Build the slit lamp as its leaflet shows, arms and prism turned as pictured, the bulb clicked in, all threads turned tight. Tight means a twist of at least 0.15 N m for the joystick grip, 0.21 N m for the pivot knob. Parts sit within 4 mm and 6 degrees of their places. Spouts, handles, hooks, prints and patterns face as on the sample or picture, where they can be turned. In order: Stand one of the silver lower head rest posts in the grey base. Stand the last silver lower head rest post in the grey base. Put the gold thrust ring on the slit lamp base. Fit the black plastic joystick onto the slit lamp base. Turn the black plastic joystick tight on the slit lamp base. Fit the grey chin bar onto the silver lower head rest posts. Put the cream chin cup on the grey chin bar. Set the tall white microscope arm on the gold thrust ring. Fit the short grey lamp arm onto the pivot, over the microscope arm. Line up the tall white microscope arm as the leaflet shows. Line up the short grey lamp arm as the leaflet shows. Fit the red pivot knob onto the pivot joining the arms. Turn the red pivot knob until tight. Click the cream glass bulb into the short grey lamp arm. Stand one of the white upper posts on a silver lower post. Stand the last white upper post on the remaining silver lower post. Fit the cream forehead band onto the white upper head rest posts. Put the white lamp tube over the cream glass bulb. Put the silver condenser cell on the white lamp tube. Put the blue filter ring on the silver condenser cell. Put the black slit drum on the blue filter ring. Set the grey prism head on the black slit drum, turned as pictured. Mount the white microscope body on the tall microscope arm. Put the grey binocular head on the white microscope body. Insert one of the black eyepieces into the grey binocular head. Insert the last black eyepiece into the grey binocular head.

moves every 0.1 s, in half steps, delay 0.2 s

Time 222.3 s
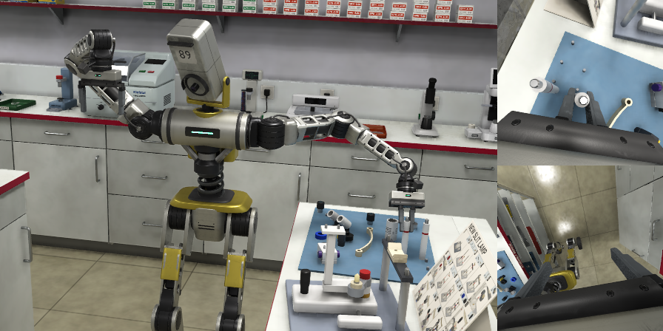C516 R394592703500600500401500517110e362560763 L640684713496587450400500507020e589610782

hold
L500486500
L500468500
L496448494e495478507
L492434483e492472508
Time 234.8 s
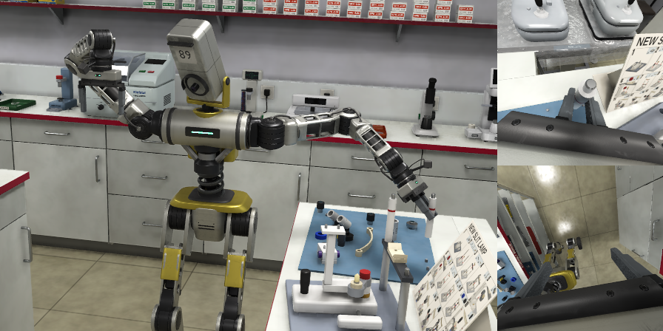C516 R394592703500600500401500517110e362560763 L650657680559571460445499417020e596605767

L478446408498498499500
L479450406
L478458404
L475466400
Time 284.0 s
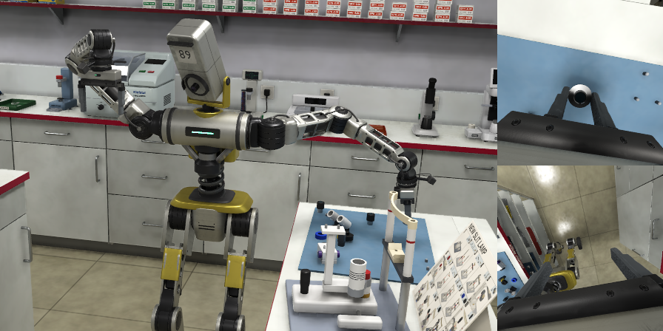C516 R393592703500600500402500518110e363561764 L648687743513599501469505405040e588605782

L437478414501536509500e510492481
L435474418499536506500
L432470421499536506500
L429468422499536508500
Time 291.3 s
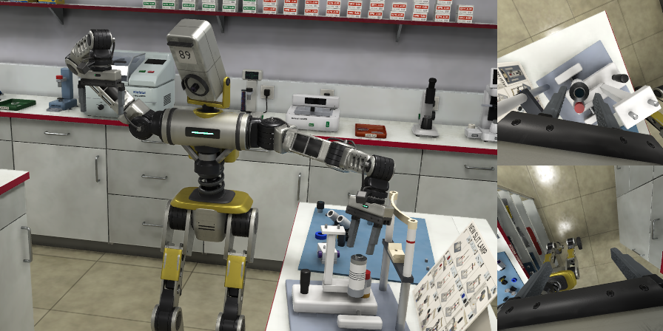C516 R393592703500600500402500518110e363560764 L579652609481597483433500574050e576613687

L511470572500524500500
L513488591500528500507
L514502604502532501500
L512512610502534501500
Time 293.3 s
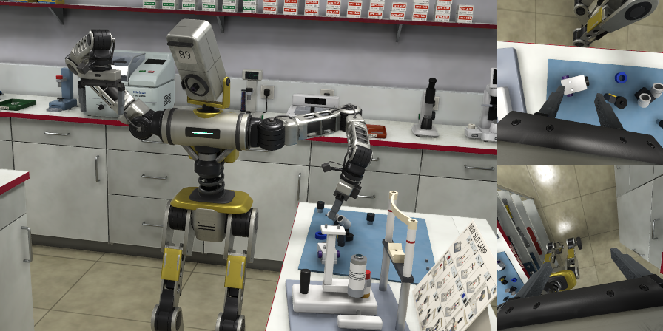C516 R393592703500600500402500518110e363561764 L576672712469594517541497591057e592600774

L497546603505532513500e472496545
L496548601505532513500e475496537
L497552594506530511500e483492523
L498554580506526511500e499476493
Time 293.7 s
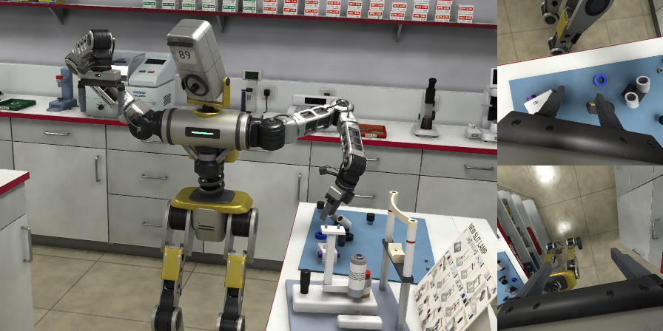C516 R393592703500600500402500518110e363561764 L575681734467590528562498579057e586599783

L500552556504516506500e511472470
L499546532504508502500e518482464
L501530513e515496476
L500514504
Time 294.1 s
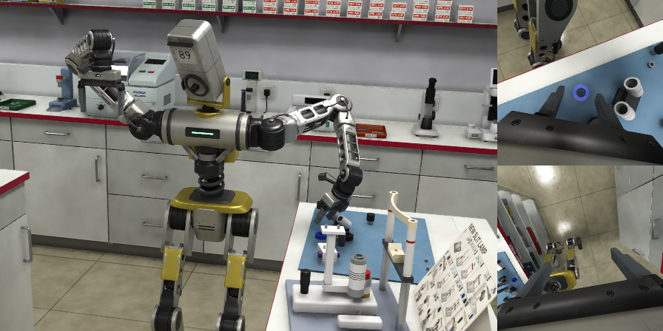C516 R393592703500600500402500518110e363561764 L574693749466587536573500568057e587595780

L500506500
hold
hold
L501500498
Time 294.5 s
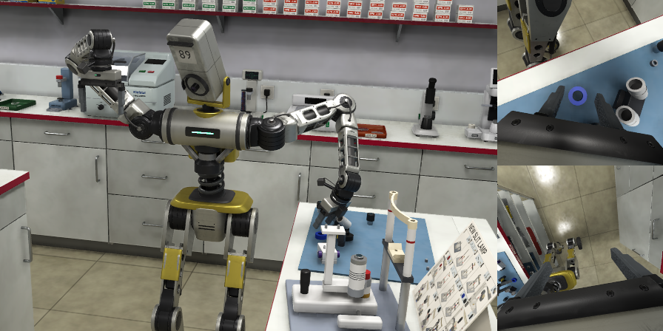C516 R393592703500600500402500518110e363560764 L574696750467587537574499568057e588595778

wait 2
L498512499
L498526499499498502500
L500532500
L500532500
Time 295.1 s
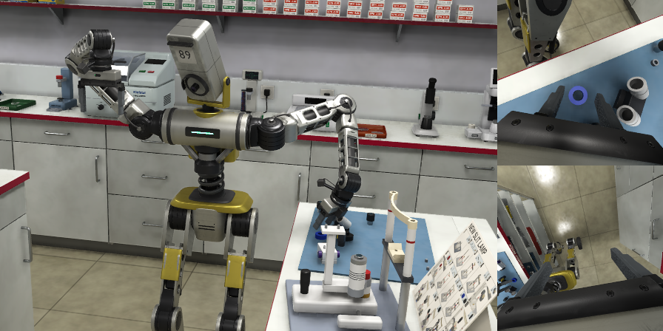C516 R393592703500600500402500518110e363560764 L574698750467587537574500568057e590596777

L500530500
L500528500
L500518500
hold
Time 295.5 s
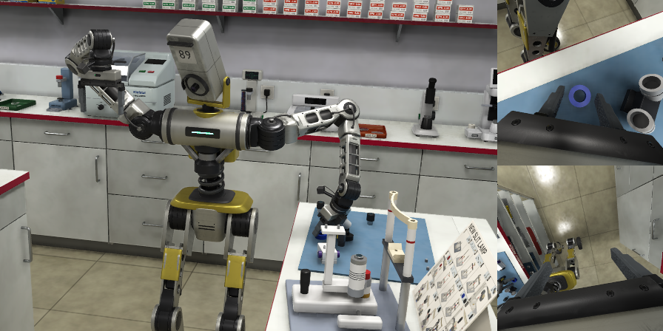C516 R393592703500600500402500518110e363560764 L574704750466587536573500568057e592600773

hold
L500500500500500500460
L500500500500500500460
L500500500500500500460
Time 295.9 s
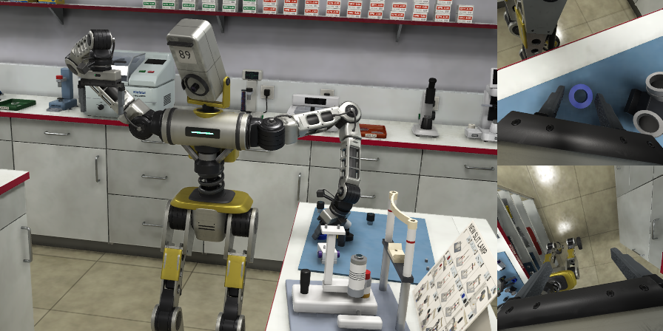C516 R393592703500600500402500518110e363560764 L574706750466587536573500568057e592600773

L500500500500500500490
L500500500500500500490
L500500500500500500490
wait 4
L500484500
L501466498500498500500e486482522
L500454480499490497500e484484522
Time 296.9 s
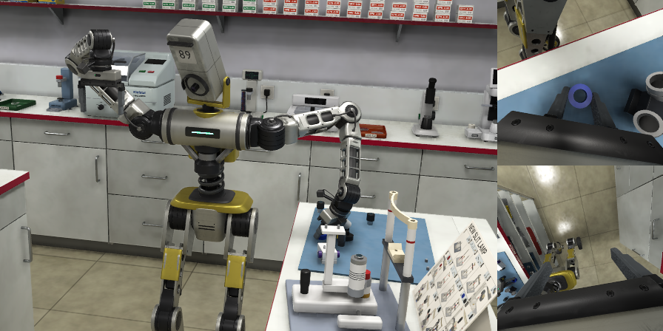C516 R393592703500600500402500518110e363560764 L574706750466587536573500568040e592600773

L499450456500478496500e488486517
L500446433501470494500e496492505
L501446416499464493500e502500494
L502448405499462493500e509504484
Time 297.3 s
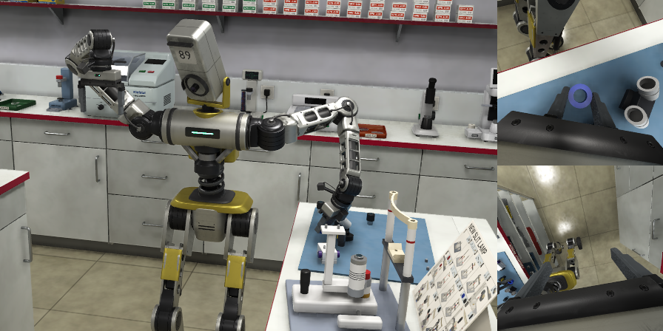C516 R393592703500600500402500518110e363561764 L574696744464588532565499576040e590597777

L500450402498462495500e513508475
L500450402500462496500e515510474
L500450402500460496500e516512472
L502450403500460496500
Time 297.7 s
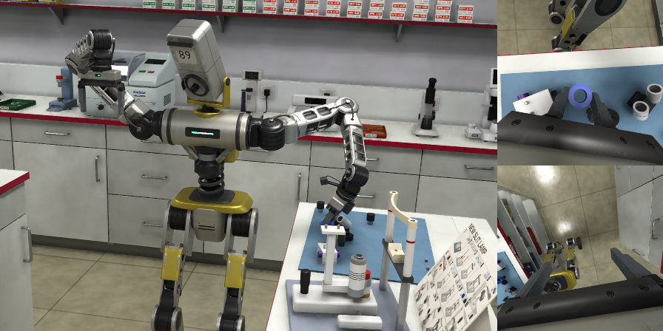C516 R393592703500600500402500518110e363561764 L574684724461590521542497591040e592598772

L502448403500460496500
L502448403499460497500
L502448403499462497500
L504448404499462497500
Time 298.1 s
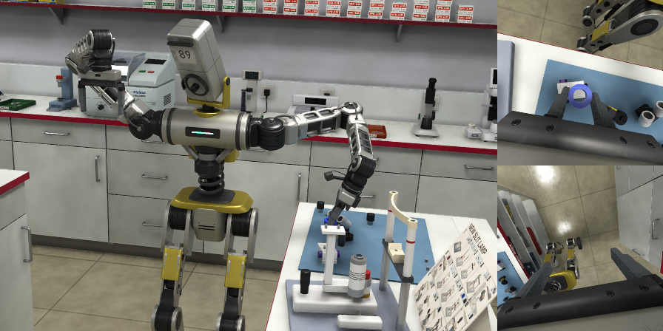C516 R393592703500600500402500518110e363560764 L575673703460591510513495599040e596599764

L504448404499460497500
L504448404499460497500e512518451
L502448405499460497500
L503448406499460497500
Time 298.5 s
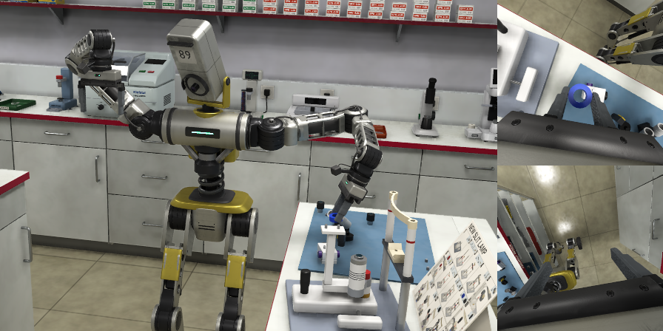C516 R393592703500600500402500518110e363560764 L576662682460592498485496599040e599602753

L504450404498460499500
L504450404496462498500
L504452404496462498500
L505454402496460498500
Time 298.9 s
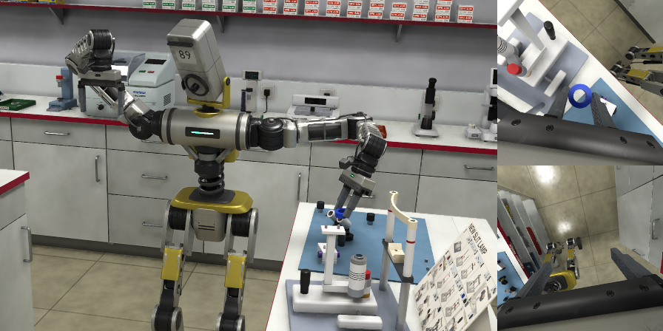C516 R393592703500600500402500518110e363561764 L576651661464592486457497590040e600606739

L505456402496460500500
L506460400496460500500
L506466400494462499500
L504478404494464499500
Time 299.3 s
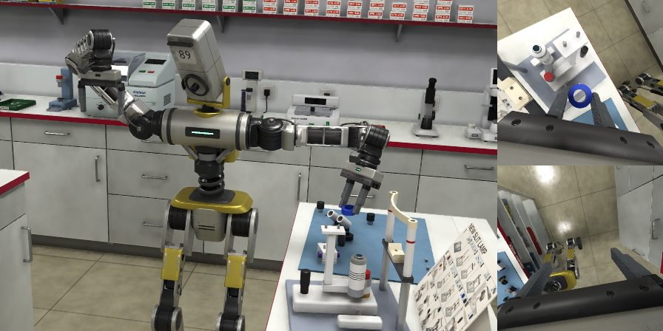C516 R393592703500600500402500518110e363561764 L577641641470592474433499574040e597612721

L505492411493466501500
L504514424493470501500e479504456
L506534435493472501500
L507554444491470501500
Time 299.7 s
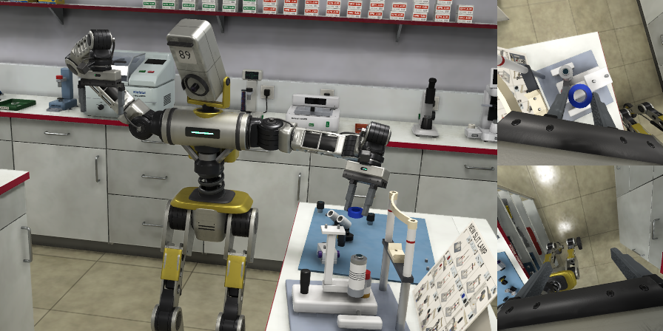C516 R393592703500600500402500518110e363560764 L578637621477590464416500554040e591615707

L506572450490468502500
L503570467492472503500
L503558484494480504500
L502536494
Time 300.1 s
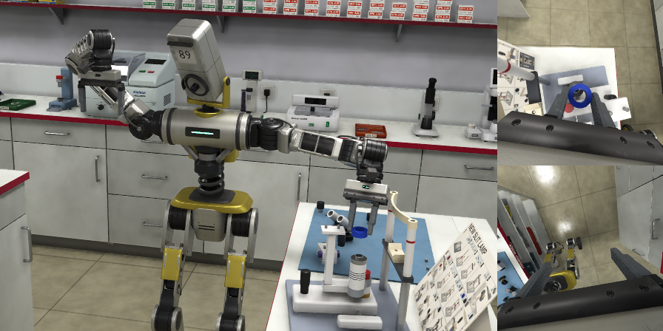C516 R393592703500600500402500518110e363560764 L579650609484588454406501534040e589618705

L503516499
L500506500
hold
hold
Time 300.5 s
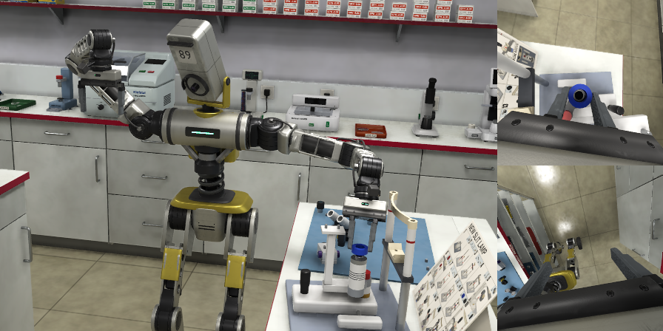C516 R393592703500600500402500518110e363560764 L579656608486586452404500528040e590619706

L500500500
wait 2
L500502500498498499500
L500506500
L500504500498498499500
L498502499
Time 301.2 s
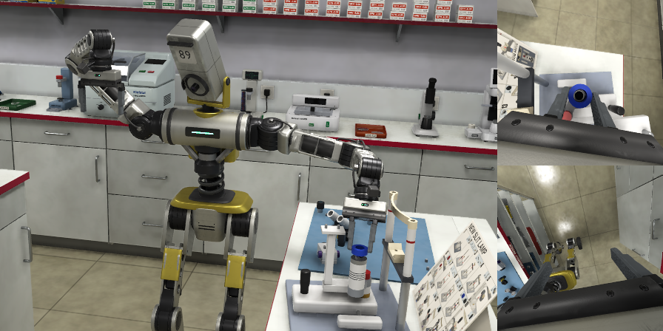C516 R393592703500600500402500518110e363560764 L579657608487586451404501528040e590619706

L500504500
L500508500
L500508500
L500508500
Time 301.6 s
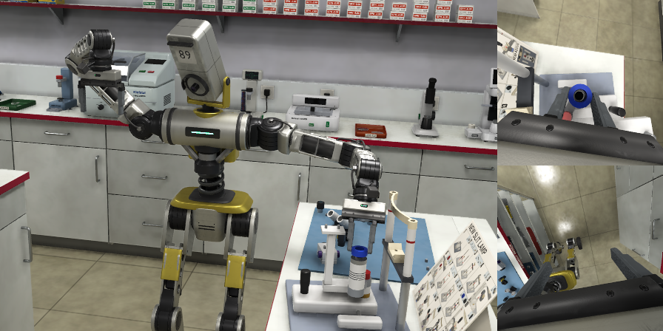C516 R393592703500600500402500518110e363560764 L579658608487586450404501527040e590620706

L500508500
L500506500
L500506500
L500506500
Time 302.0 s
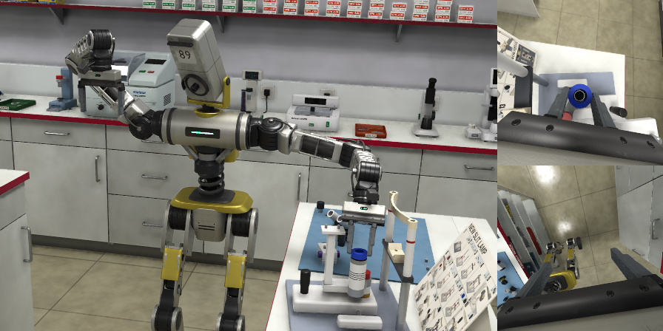C516 R393592703500600500402500518110e363560764 L579659608487586450404501527040e590620706

hold
hold
L500502500500500500510
L500500500
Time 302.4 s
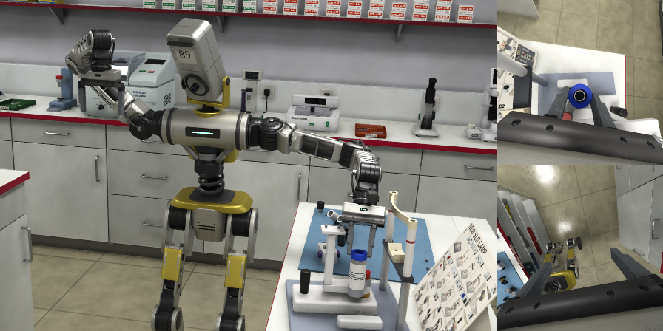C516 R393592703500600500402500518110e363560764 L579660608487586450404501527040e590620707

hold
hold
hold
hold
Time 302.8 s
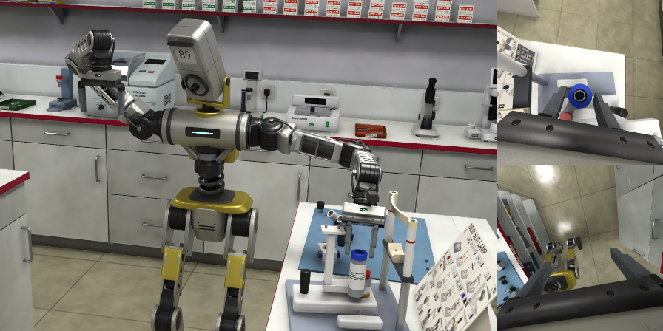C516 R393592703500600500402500518110e363560764 L579660608487586450404501527050e590620707

L500472500
L500444500500498500500
L499430506503490503500
L501432513508480508500
L504444530513472510500
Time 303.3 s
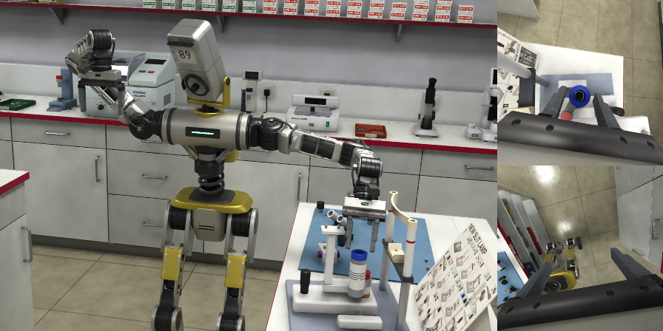C516 R393592703500600500402500518110e363560764 L579652608488586450403501526050e590618706

L506460548514470513500
L508478562512468512500
L509494569514466513500
L509508571514464513500
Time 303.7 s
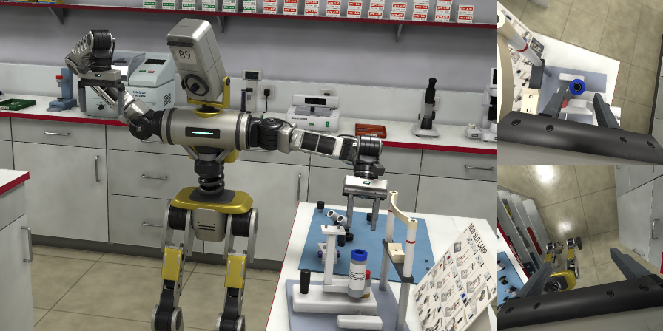C516 R393592703500600500402500518110e363560764 L580641615490589455400492505050e592615710

L509514569513464510510
L509518569513464510500
L509520569513464510500
L509522569513464510500
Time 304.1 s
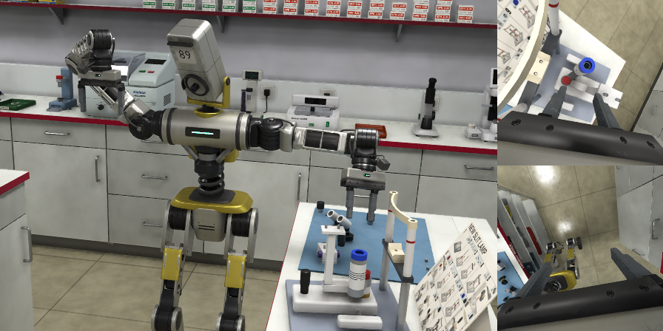C516 R393592703500600500402500518110e363560764 L582643631494592462404485478060e597612721

L509522569513464510500
L509524569511464509500
L510524567512464507500
L510524567512464507500e502484551
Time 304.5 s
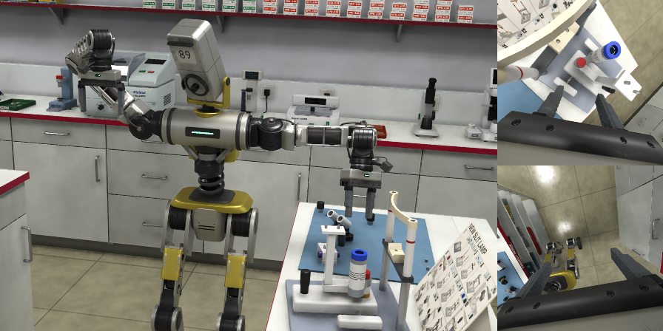C516 R393592703500600500402500518110e363560764 L584648645497595469415482451060e599607734

L510526567512464507500e500488550
L511526566510462507500
L511528566511462505500
L513530566512462503500
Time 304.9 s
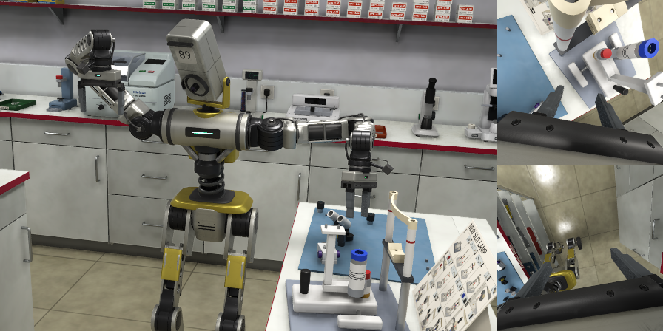C516 R393592703500600500402500518110e363560764 L586653660499597477432482429060e599604745

L514530565510462502500
L514530563509464504500
L516530564509464504500
L516532564510462502500e489486537
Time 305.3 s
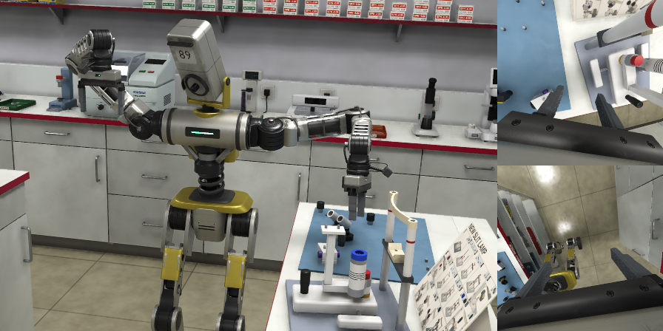C516 R393592703500600500402500518110e363560764 L589659674503599484456487411060e598599755

L514532563509462499500e488488538
L514532563509462499500e487486536
L514530563509462499500e486484533
L514530565509462499500e485484535
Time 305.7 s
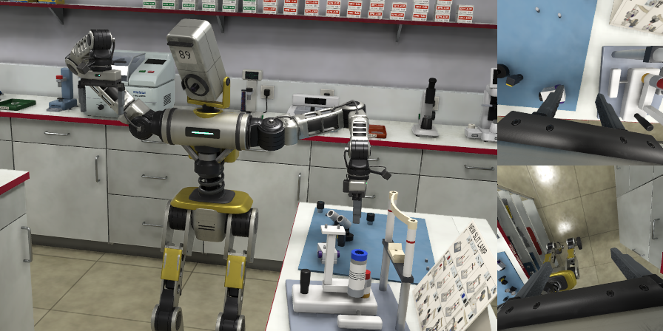C516 R393592703500600500402500518110e363561764 L593666688505600491482492402060e595596763

L511528566507462499500
L511526566508462497500
L508526567508462497500
L506526568508462497500
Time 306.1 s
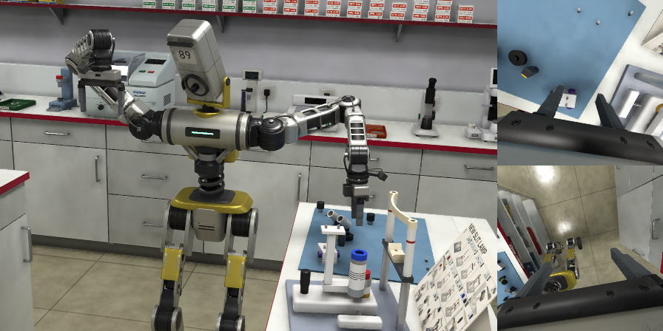C516 R393592703500600500402500518110e363561764 L595673701507600499511498401060e591592770

L506522568506462496500e480488531
L505520570507462494500e480490533
L503520569507462494500
L501520568507462494500
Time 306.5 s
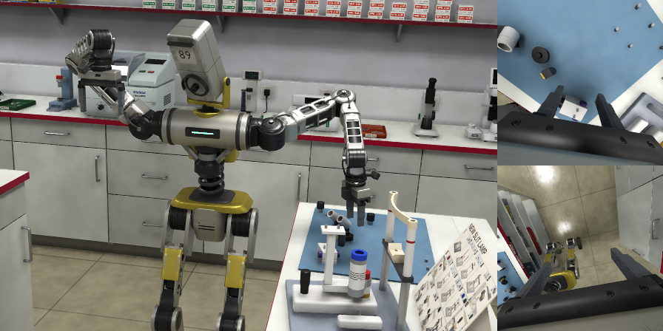C516 R393592703500600500402500518110e363560764 L597678716509599506538502408060e587589777

L501520570507462494500
L501522570506462492500
L501526568506462492500
L501530564506464492500e492484499
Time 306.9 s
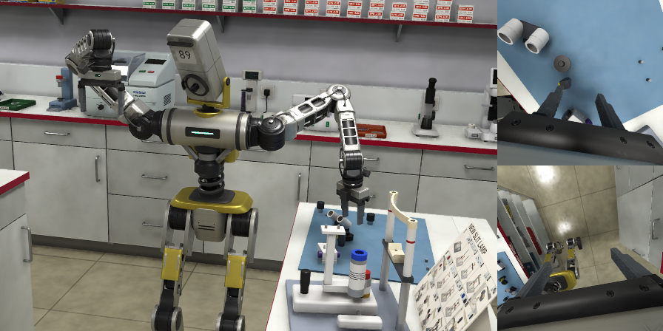C516 R393592703500600500402500518110e363561764 L597682731511598514563504423060e583586782

L502534557506466492500e502476479
L501536539506472492500e514482467
L501534522503480493500e518500473
L501524509502490496500
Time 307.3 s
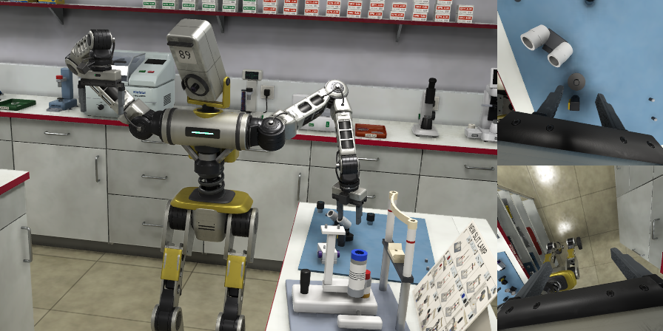C516 R393592703500600500402500518110e363560764 L598689744513597521581502442060e583582779

L501512503500496500500
L500506500
hold
hold
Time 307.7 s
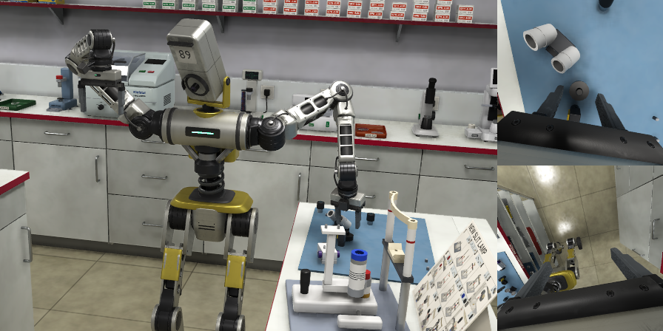C516 R393592703500600500402500518110e363560764 L598694746513597522585501448060e585583777

hold
L500516500
L500532500499502497500
L501538498
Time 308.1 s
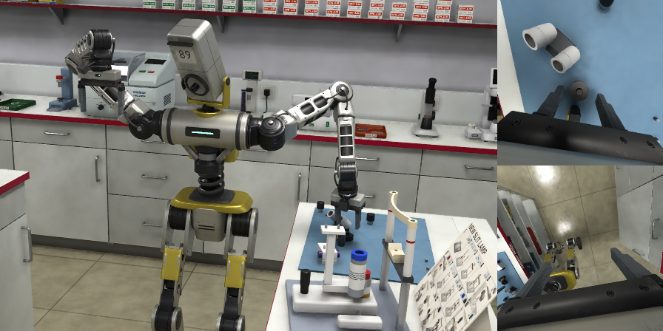C516 R393592703500600500402500518110e363560764 L598695746513597522585501448060e585584777

L500536500
L498534499
L500532500
L500520500
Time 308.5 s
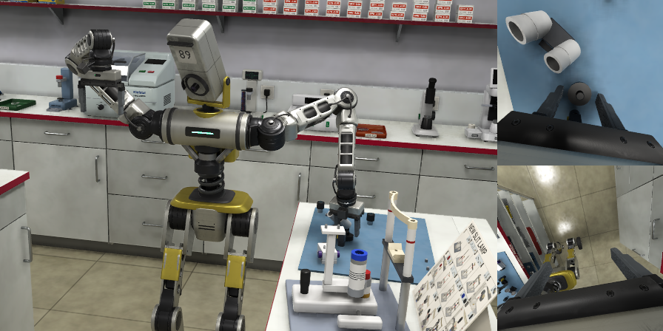C516 R393592703500600500402500518110e363560764 L598703746514597522585499447060e589590774

hold
hold
L500500500500500500460
L500500500500500500460
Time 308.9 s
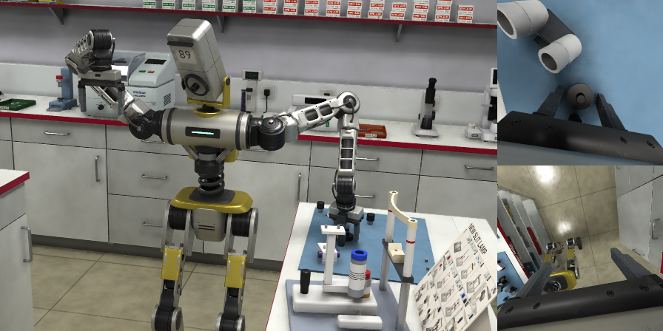C516 R393592703500600500402500518110e363560764 L598705746514597522585499447060e590592773

L500500500500500500460
L500500500500500500490
L500500500500500500490
L500500500500500500490
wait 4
L500484500
L501468498
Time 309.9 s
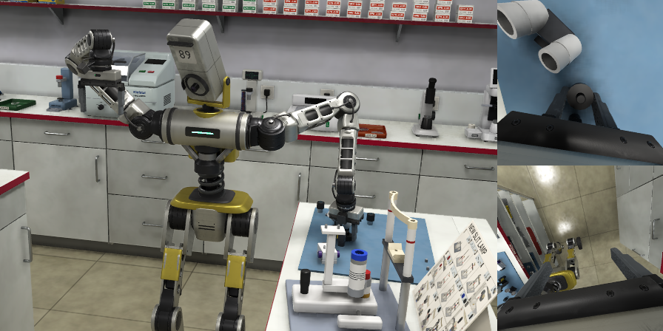C516 R393592703500600500402500518110e363560764 L598705746514597522585499447044e590592773

L499450493502500501500
L495438481501500503500
L493436460501500503500
L492440442501502503500
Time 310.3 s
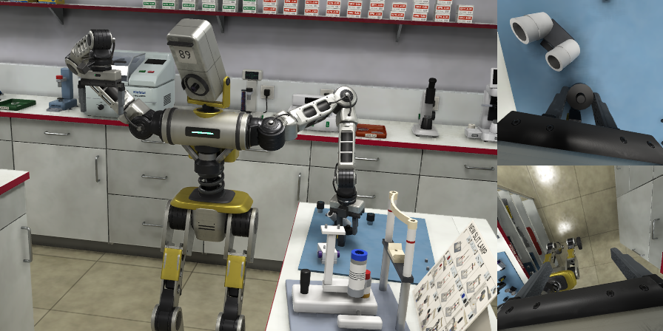C516 R393592703500600500402500518110e363560764 L597696744514597522585500447044e587585775

L490448422500510504500e510504481
L489458408500518504500e522516470
L488466401500522504500e530524456
L487470399500522504500e533528444
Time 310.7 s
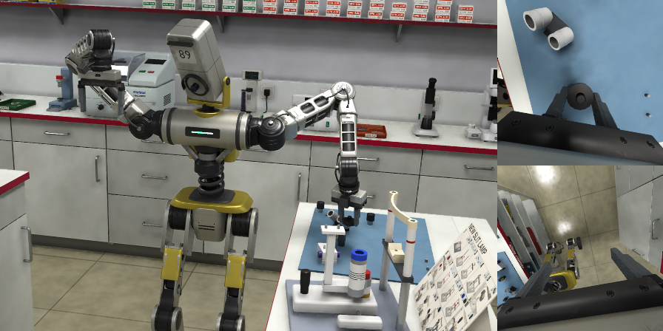C516 R393592703500600500402500518110e363560764 L595684728513597522581503441044e588585771

L488472397498522504500e531530442
L489474398498524504500e530534441
L489474398498524504500e526540433
L488476397497522503500e523542431
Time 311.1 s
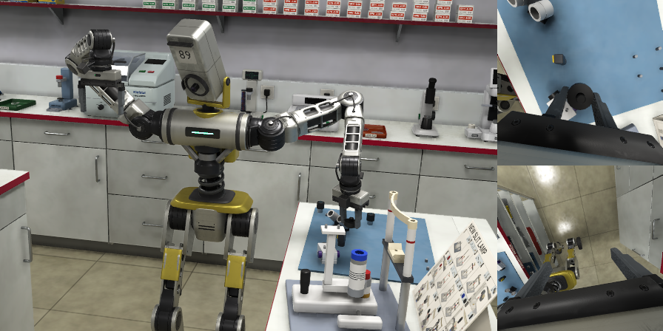C516 R393592703500600500402500518110e363561764 L593678706513597520570505428044e595591759

L488476397497522501500
L488476397497524501500
L488476397498524499500
L488476397498522499500
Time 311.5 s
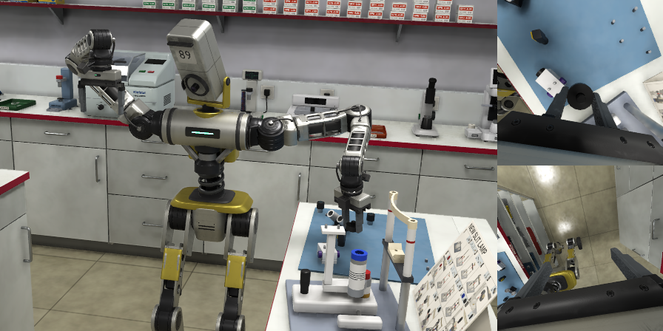C516 R393592703500600500402500518110e363560764 L590672684514598516556505417044e599600743

L488476397498522499500
L489474398496524498500
L489472398496524498500
L489472398496522498500
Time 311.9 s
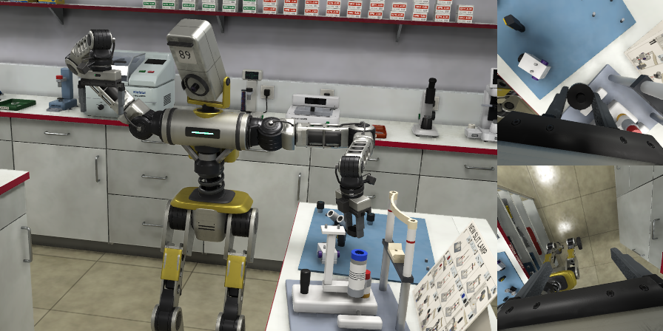C516 R393592703500600500402500518110e363561764 L587667662517598512541504409044e598612725

L487470399497522497500
L487466399498524495500e453520410
L487462399498524495500
L488458401496524494500
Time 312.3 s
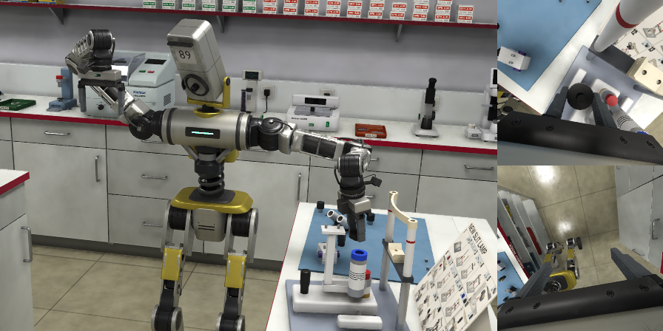C516 R393592703500600500402500518110e363561764 L584661640520598508525503403044e589620705

L489458404496524494500
L490460407496522494500
L489470419498518495500
L492484433498516495500
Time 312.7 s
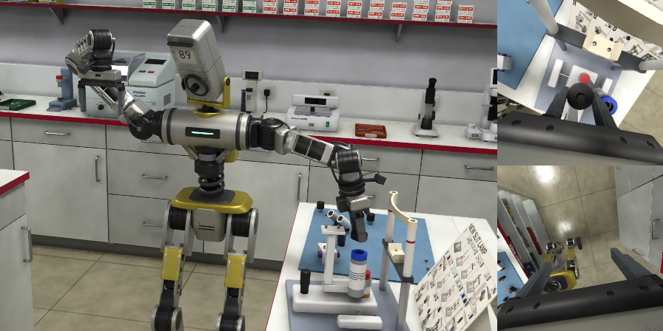C516 R393592703500600500402500518110e363561764 L581652620523597503509501400044e575618687

L496504453497512497500
L501520468497508497500
L503520484
L501512494498502499500
